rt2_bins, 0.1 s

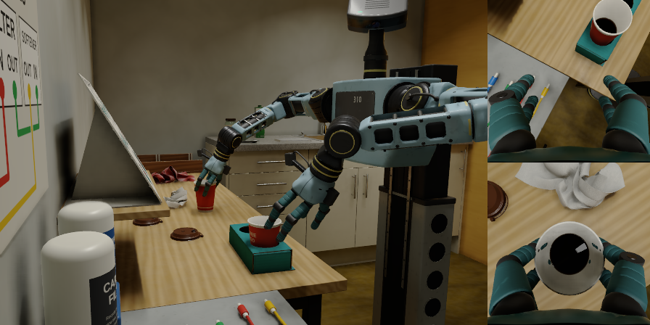R 433 -491 87, 37 -27 -89, -57 -82 0, 63, tips 19 -38 131, 19 41 131, -19 40 131, -19 -38 131. L 401 247 162, 24 -44 -86, -88 -47 0, 99, tips 18 58 131, 19 -58 131, -19 -58 131, -19 58 131. Base. Camera 751 1012 415, -30 -94 -15, -95 30 1

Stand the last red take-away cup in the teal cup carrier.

0 128 128 128 128 128 128 146 128 128 128 128 128 128 128 128 128 128 128 128 128 128 128 128 128 128 28 128 128 128 128 128 128 128 128 128 128 128 128 128 128 128
